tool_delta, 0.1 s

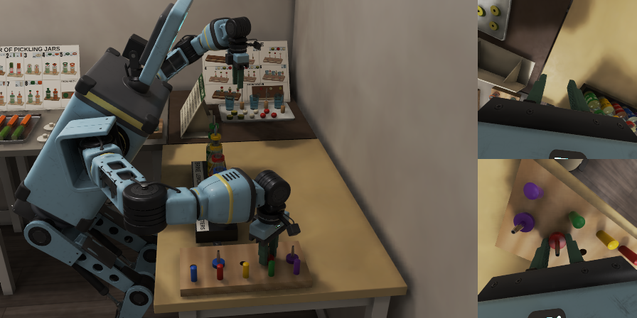R 83 820 1033, -1 100 0, -62 -1 -78, 31. L 2 601 1788, 0 100 -1, 33 -1 -94, 42. Base. Camera 861, 0 46 89, 100 -1 0

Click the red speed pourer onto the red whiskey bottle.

R491495468500500500469 L500500500 B500500500
